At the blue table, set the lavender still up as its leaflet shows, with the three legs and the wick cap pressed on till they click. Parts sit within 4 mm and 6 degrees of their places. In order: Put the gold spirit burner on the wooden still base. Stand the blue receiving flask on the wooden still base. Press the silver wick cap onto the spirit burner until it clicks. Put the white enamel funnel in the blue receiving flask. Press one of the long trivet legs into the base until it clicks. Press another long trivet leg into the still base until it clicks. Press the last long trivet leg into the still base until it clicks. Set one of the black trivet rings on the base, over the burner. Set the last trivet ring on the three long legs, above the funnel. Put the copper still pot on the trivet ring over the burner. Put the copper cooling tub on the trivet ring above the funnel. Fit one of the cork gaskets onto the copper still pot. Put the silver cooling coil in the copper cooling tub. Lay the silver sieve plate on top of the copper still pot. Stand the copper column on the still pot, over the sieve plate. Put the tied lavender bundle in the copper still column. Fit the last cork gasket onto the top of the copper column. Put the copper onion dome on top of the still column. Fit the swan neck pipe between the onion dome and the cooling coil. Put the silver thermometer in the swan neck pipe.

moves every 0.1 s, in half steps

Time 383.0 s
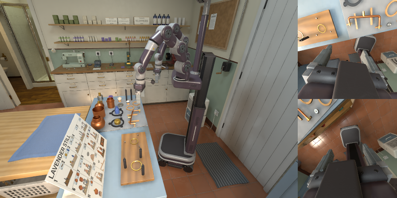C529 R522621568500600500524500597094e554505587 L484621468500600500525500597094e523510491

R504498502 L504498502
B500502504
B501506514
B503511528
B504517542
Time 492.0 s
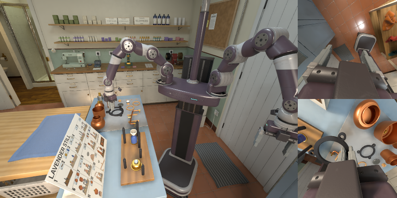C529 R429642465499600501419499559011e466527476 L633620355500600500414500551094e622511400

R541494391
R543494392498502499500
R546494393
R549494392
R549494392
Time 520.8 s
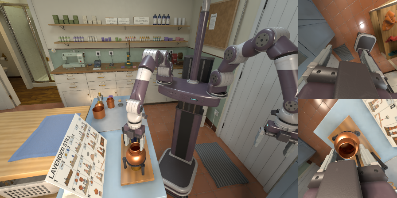C529 R481638375496599490407500536075e502537429 L634621355500600501414500551094e622511400

R463464545502500501500
R441486567504498501497
R428504582
R424510589504498501490
R424512594e450486532 Le500500500
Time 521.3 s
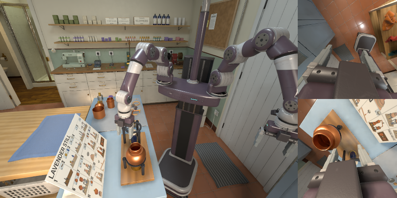C529 R464636394496600492406499535063e494530438 L634620355500600501414500551094e622511400

R426512594504498501491
R426514594506498502500
R428516597506498502492
R429512597504500501500
R429512597504500501491
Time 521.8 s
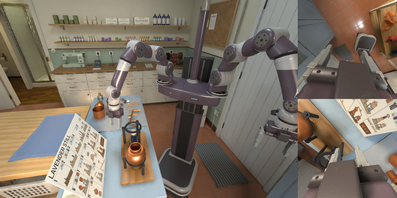C529 R446640418496600495406498534037e481528449 L634620355500600501414500551094e623511400

R431514600504498499500
R433514600504498499492
R435512601504498501500
R436512602504498501500
R436514602
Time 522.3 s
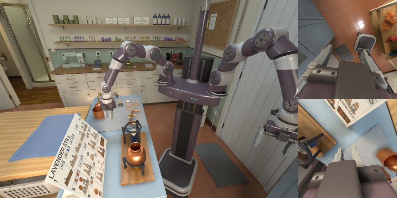C529 R429643443497600497405498532029e469531463 L633620355500600501414500551094e622511400

R438514602504500499500
R440514603504498499500
R440512603503498499497
R442512603503498499500
R444512606
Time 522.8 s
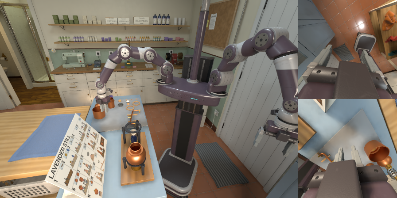C529 R413647469499600499405499531026e460537478 L633620355500600501414500551094e622511400

R445514607502498501500
R448512605502498501500
R453512596503498499500
R458510585
R472508562
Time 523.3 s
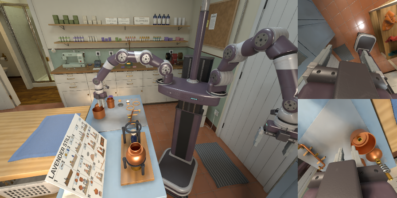C529 R401650493500600499404500529026e453547493 L633620355500600500414500551094e622511400

R483504541
R494500519
hold
hold
R502498501500500500500
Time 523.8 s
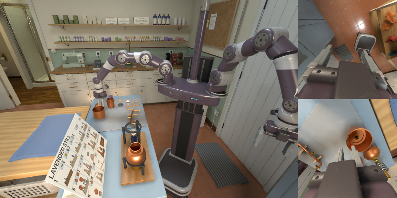C529 R399651496500600500404500529026e452549496 L633620355500600500414500551094e622511400

hold
R501498503
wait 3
R504498499
hold
hold
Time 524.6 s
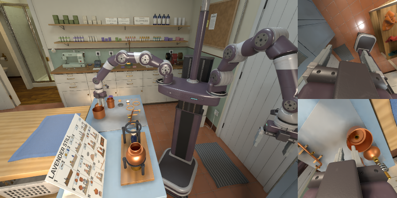C529 R399651496500600500404500529026e452549496 L633620355500600500414500551094e622511400

hold
R502510501 Le498506506
R504526499
R504548499
R503558499
R504564499
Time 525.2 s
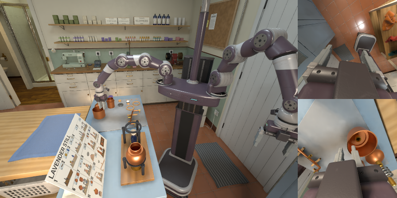C529 R400660496500600500404500529026e451557496 L633620355500600500414500551094e622512401

R504554501
R504538501
R502522501
R502508501
hold
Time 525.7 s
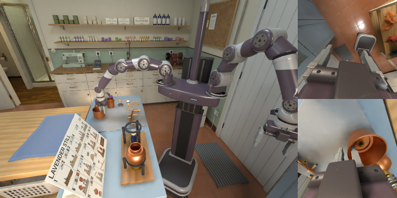C529 R400669496500600500404500529026e450565496 L633620355500600500414500551094e622512401

hold
R504498501500500500473
hold
hold
hold
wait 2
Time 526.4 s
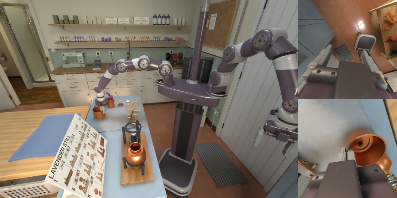C529 R400669496500600500404500529007e450565496 L633620355500600500414500551094e622512401

R502482501
R505464497
R511448485500502500500
R524442470500504500500
R543442444500506500500
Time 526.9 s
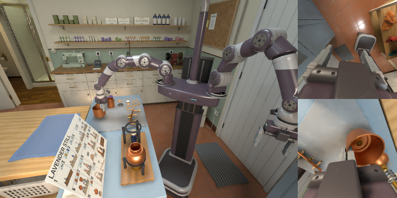C529 R402661493500600500405500531007e452555494 L633620355500600500414500551094e622512401

R560450424500508500500
R567456414500508500500
R569458413500508500500
R571458413500510500500
R575458417498510499500
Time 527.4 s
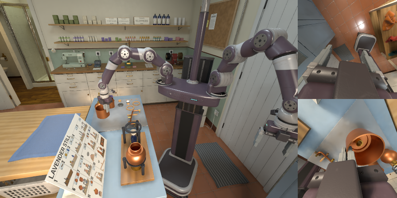C529 R418650472499600501408499538007e460538481 L633620355500600500414500551094e622512401

R575458417498510499500
R576458419499510497500
R576458419501510498500
R578458420500510500500
R578458420498508499500
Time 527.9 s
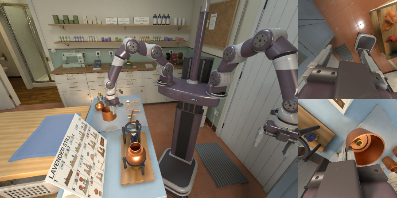C529 R436641453500600501411499546007e473525468 L633620355500600500414500551094e622512401

R579458422498508499500
R580458425498510499500
R580458425500510500500
R582458425500510500500
R582458427498510499500
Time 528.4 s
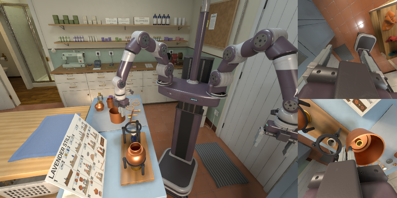C529 R458630431499600501416499554007e488516458 L633620355500600500414500551094e622512401

R580460431498510499500
R577462436499508497500
R565478447499506497500
R548498461498506499500
R527514479
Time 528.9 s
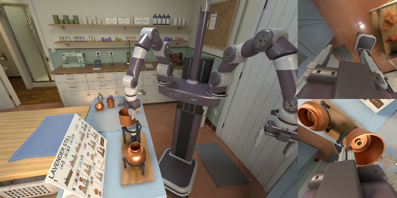C529 R476624416500600500420500560007e500513452 L634620355500600501414500551094e622512401

R511520493
R502514501
R499504502
hold
R501496503502500501500
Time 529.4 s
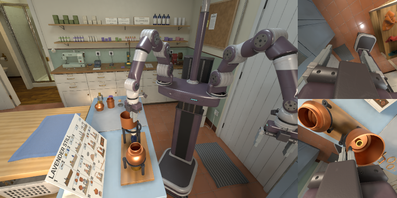C529 R477627414500600499420500561007e500515450 L634620355500600501414500551094e622512401

R499496502
hold
hold
hold
R499498504
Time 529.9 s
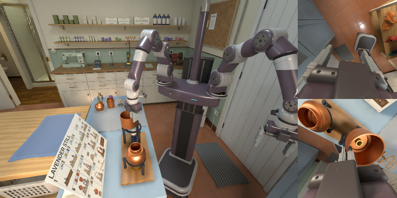C529 R477627414500600500420500561007e500515450 L634620355500600501414500551094e622512401

R498498506
hold
hold
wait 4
R513502504501500503500
R527508507503500505500
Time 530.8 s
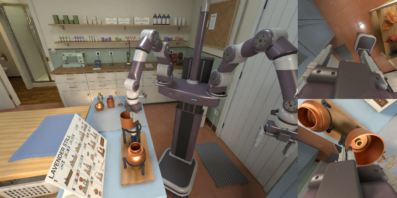C529 R478627415500600500420499561007e500515450 L634620355500600501414500551094e622512401

R533514508505500506500
R529518509503500505500
R517520505501500503500
R505518504
R501516504
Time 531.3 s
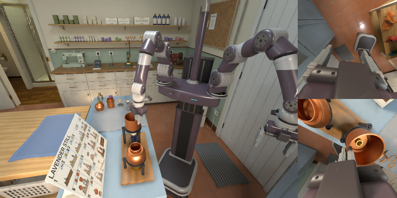C529 R483633416497600502420496561007e503517447 L634620355500600501414500551094e622512401

R499512504
hold
hold
hold
hold
R499502502500500500511
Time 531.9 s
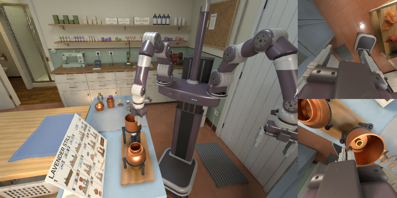C529 R483634416497600502420496561007e502518446 L634620355500600501414500551094e622512401

hold
hold
hold
hold
hold
R499482504
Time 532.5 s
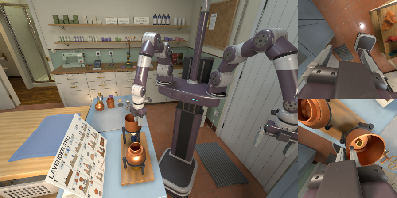C529 R483634416497600503420496560018e502518446 L634620355500600501414500551094e622512401

R499460504
R496432505
R493412510
R479416521
R462440534501502498500
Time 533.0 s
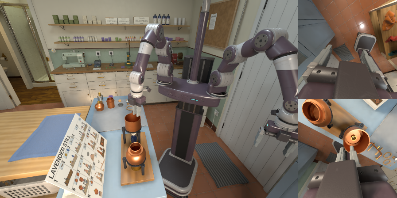C529 R480616418496600502421496561018e506508455 L634620355500600501414500551094e622512401

R446476552
R433508565501502496510
R430530574499502496500
R432542581499502497514
R437546585498502499500
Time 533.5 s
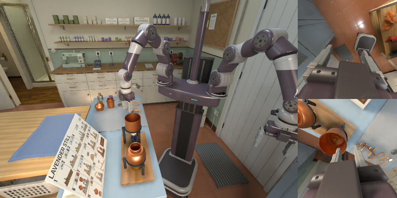C529 R464621435500600501422500562040e496508463 L633620355500600501414500551094e622512401

R443546589498502499514
R448546593
R451546596500502500513
R455546597501504503500
R460546599501504503513
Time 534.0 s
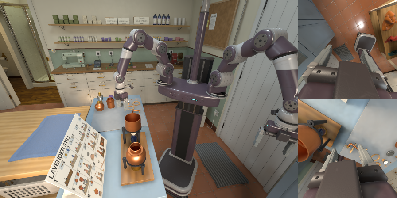C529 R451633458501600499423501564080e483515472 L633620355500600501414500551094e622512401

R467546603
R471546604501502503513
R478546604
R481546605502502501500
R488546605502504501500
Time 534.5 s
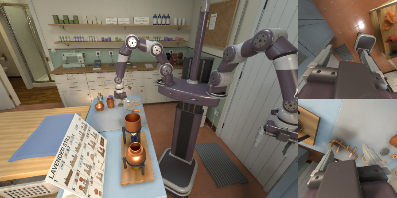C529 R444645484501600499424501565093e471523487 L633620355500600501414500551094e622512401

R493548607
R502548608
R506546607501502503500
R512546607502504501500
R515546605
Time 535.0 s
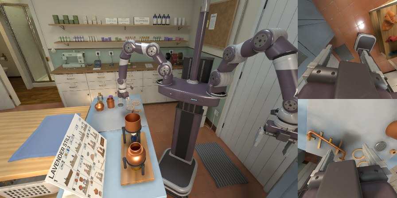C529 R445657511501600499426501567093e466533506 L633620355500600501414500551094e622512401

R522548603504502501500
R527546601
R530542591502502501500
R530538579
R524528556502502501500
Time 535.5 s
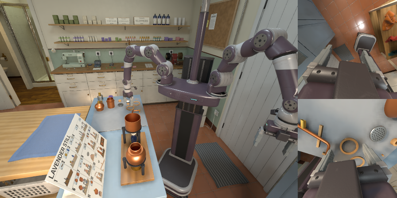C529 R451668534500600499427501568093e467543525 L633620355500600500414500551094e622512401

R519516533
R510506516
hold
R502500501
hold
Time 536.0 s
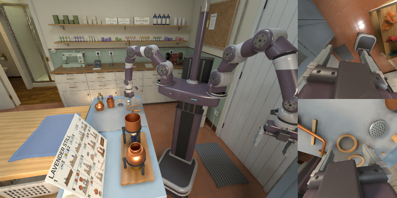C529 R452670537500600500427500569093e468545528 L633620355500600500414500551094e622512401

hold
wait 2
R501500498
hold
R503498499
hold
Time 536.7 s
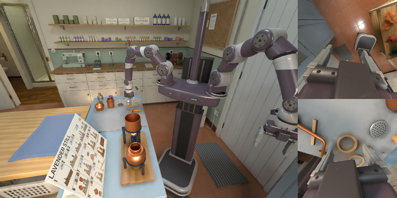C529 R453670536500600500427500569093e468545528 L633620355500600500414500551094e622512401

hold
R502516501
R502534501
R503550499
R503556499
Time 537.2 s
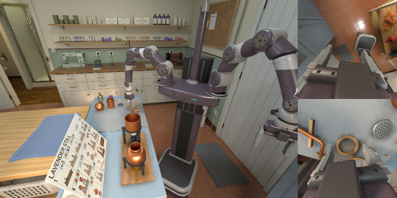C529 R453676536500600500427500569093e467551529 L633620355500600500414500551094e622512401

R504546499
R502528501
R502510501
hold
hold
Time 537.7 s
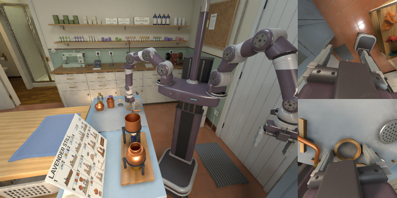C529 R453683536500600500427500569093e466558530 L633620355500600500414500551094e622512401

hold
R500498500500502500460
R500498500500502500460
R500500500500500500460
R502500501500500500490
R502498501500500500490
R502498501500500500490
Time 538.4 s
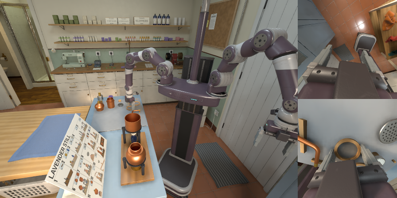C529 R453683536500600500428500569080e466558530 L633620355500600500414500551094e622512401

hold
hold
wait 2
R500482500
R500460500
R500428500
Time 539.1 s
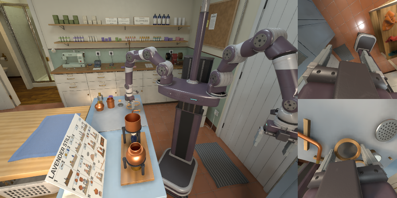C529 R453678536500600500428500569080e466554529 L633620355500600500414500551094e622512401

R503404499
R500388500
R500384500
R500382500
R501384498
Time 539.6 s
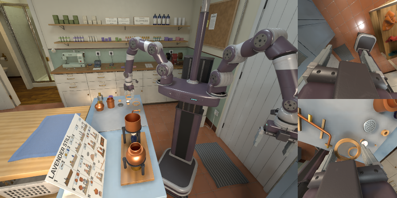C529 R453649536499600500428499569080e475529525 L633620355500600500414500551094e622512401

R499386491
R495392475499498497500
R489410448498496499500
R484434424498494499500
R481464402499492497500
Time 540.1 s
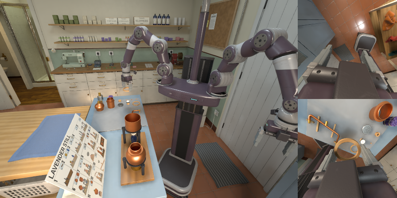C529 R451626524499600501426499567080e485511513 L634620355500600500414500551094e622512401

R481484389498492499500
R482496385498492499500
R486498384497492501500
R489498381497490501500
R494498381496492501500
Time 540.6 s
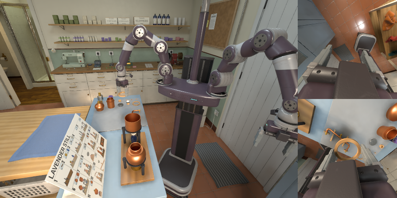C529 R447625495500600501421499561080e484509496 L633620355500600500414500551094e622512401

R497498382496492499500
R499498382496492499500
R504498382498492499500
R506496382497492501500
R510498382497492501500
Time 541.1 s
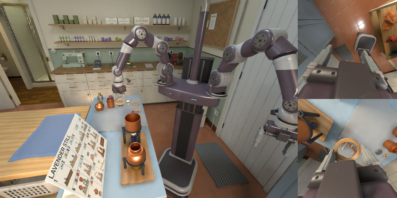C529 R447624464499600501417499555080e485510480 L633620355500600500414500551094e622512401

R514498383496492499500
R518498384496494499500
R522496385496494499500
R525498386498492499500
R527498387498492499500
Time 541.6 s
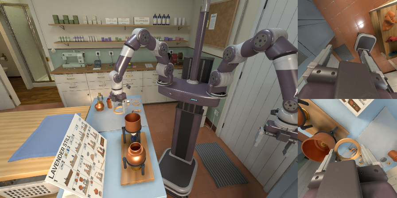C529 R452624434500600501413499550080e487514464 L633620355500600500414500551094e622512401

R532498386498492499500
R534496387496492499500
R539498391496492499500
R541498391498494499500
R544498392498494499500
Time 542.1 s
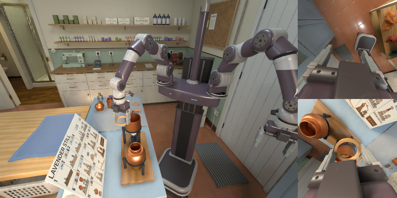C529 R461623405500600501411499545080e492520449 L634620355500600500414500551094e622512401

R549498392498492499500
R552498395497492501500
R555500398497494501500
R556508402496494499500
R553522412496492499500
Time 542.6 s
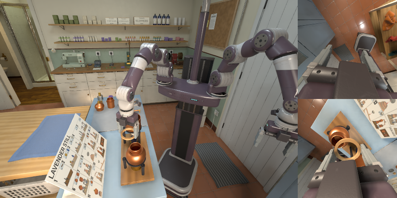C529 R475624379500600501408499539080e499530434 L634620355500600500414500551094e622512401

R541546435498494499500
R528562458
R514556481
R506540495
R501520503
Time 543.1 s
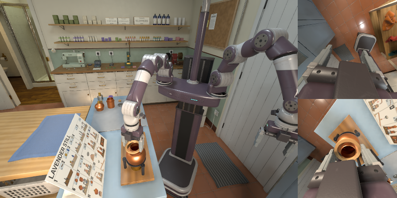C529 R480636371500600500407500537080e502543426 L634620355500600501414500551094e622512401

hold
hold
hold
R499500502
hold
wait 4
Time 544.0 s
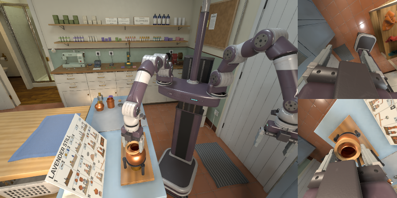C529 R480637371500600500407500537080e502543426 L634620355500600501414500551094e622512401

hold
hold
R498498506
hold
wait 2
R505500516
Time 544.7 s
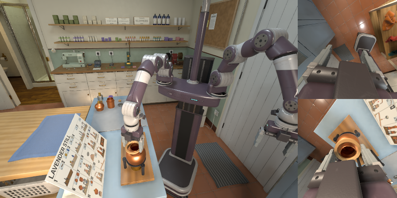C529 R480637371500600500407500537080e501543426 L634620355500600501414500551094e622512401

R509504530
R509512530
R508518521
R503522511
R500520506
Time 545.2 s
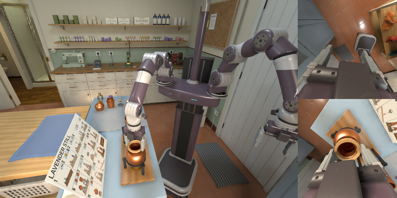C529 R482641376500600500407500537080e502541427 L634620355500600501414500551094e622512401

R499522504
R499522504
R499516504
R499512504
hold
